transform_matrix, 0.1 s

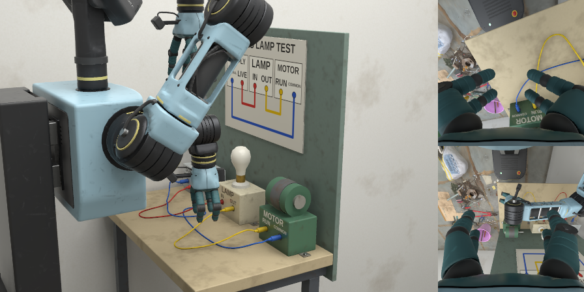R 285 14 477, 0 0 -100, 0 100 0, 112, tips 19 -66 131, 19 66 131, -19 66 131, -19 -66 131. L 322 23 122, 2 0 -100, 34 94 0, 44, tips 19 30 114, 19 -30 114, -19 -30 114, -19 30 114. Base. Camera -307 -1123 635, 49 84 -25, 86 -50 0
right matrix: -1.000 0.000 -0.003 0.285 0.000 1.000 -0.001 0.014 0.003 -0.001 -1.000 0.477; gripper: 0.112; thumb: 0.019 -0.066 0.131; index: 0.019 0.066 0.131; middle: -0.019 0.066 0.131; ring: -0.019 -0.066 0.131
left matrix: -0.941 0.337 0.020 0.322 0.337 0.941 -0.005 0.023 -0.021 0.002 -1.000 0.122; gripper: 0.044; thumb: 0.019 0.030 0.114; index: 0.019 -0.030 0.114; middle: -0.019 -0.030 0.114; ring: -0.019 0.030 0.114
base: 0.000 0.000 0.000

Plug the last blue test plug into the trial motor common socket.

right matrix: -1.000 0.000 -0.002 0.285 0.000 1.000 -0.002 0.014 0.002 -0.002 -1.000 0.477
left matrix: -0.936 0.353 0.001 0.302 0.353 0.936 -0.006 0.027 -0.003 -0.005 -1.000 0.127; gripper: 0.043; thumb: 0.019 0.031 0.114; index: 0.019 -0.031 0.114; middle: -0.019 -0.031 0.114
